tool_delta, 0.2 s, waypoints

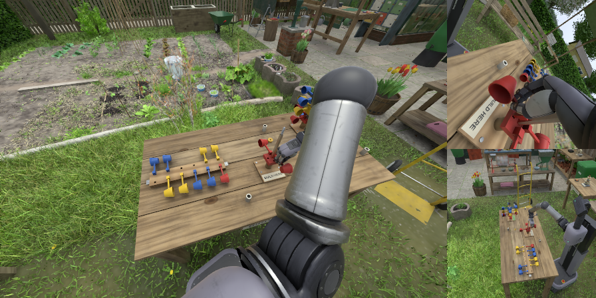R 242 518 364, -10 99 4, -95 -9 -29, 1, tips 13 32 104, 20 46 105, 6 46 105, -8 36 46. Base. Head -33 50. Camera 645, 0 77 64, 100 0 0

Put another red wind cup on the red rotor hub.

R500500507500500500499t501514495i499494498m499493496r500499501 B500500500 E501500
